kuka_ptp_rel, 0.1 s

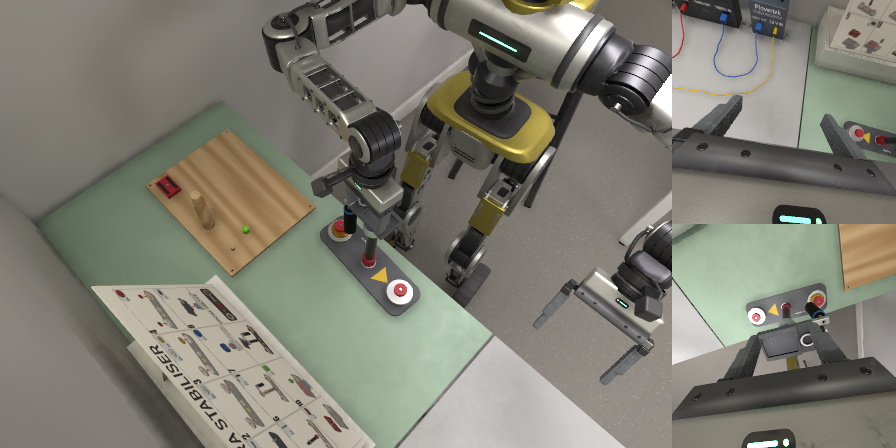R joints 87 15 -79 88 -93 100 85, 448 -15 254, 0 0 -100, -22 -98 0, 68. L joints -22 68 29 128 -120 65 21, 428 383 246, 69 -6 -72, -10 -99 -1, 110. Torso joints 478. Base. Camera 824 224 1004, -38 -31 -87, -64 77 1

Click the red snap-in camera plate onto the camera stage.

R: PTP_REL {A1 -0.41, A2 2.97, A3 -0.34, A4 1.51, A5 -1.44, A6 -1.04, A7 -2.18}
L: PTP_REL {A1 -0.02, A2 -0.04, A3 0.02, A4 -0.06, A5 0.03, A6 -0.03, A7 -0.08}
